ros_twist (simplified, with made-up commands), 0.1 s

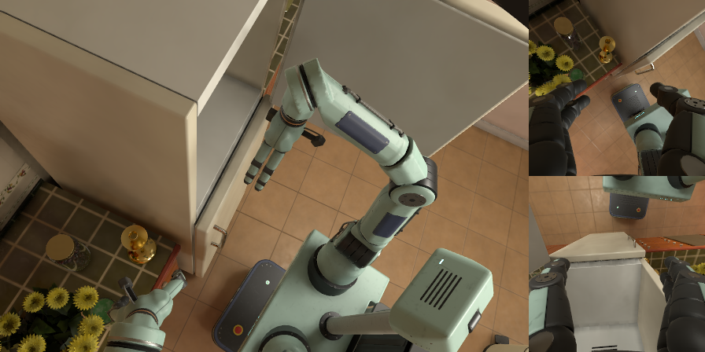R 416 -173 606, 3 5 -100, -4 100 5, 152, tips 0 -92 177, 15 90 178, -15 90 178. L 466 243 508, 24 -31 -92, -41 -89 19, 105, tips 0 68 177, 15 -60 178, -15 -60 178. Camera 329 263 1471, 8 -39 -92, -83 -53 16

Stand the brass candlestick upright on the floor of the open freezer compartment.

right_twist: {linear: {x: -0.009, y: -0.023, z: 0.021}, angular: {x: 0.05, y: -0.12, z: 0.07}}
right_gripper: {position: 0.152}
right_thumb: {thumb_x: 0.000, thumb_y: 0.000, thumb_z: 0.000}
right_index: {index_x: 0.000, index_y: 0.000, index_z: 0.000}
right_middle: {middle_x: 0.000, middle_y: 0.000, middle_z: 0.000}
left_twist: {linear: {x: -0.016, y: -0.001, z: -0.077}, angular: {x: -0.38, y: -0.41, z: -0.45}}
left_gripper: {position: 0.089}
left_thumb: {thumb_x: 0.000, thumb_y: -0.021, thumb_z: 0.000}
left_index: {index_x: 0.000, index_y: 0.032, index_z: 0.000}
left_middle: {middle_x: 0.000, middle_y: 0.032, middle_z: 0.000}
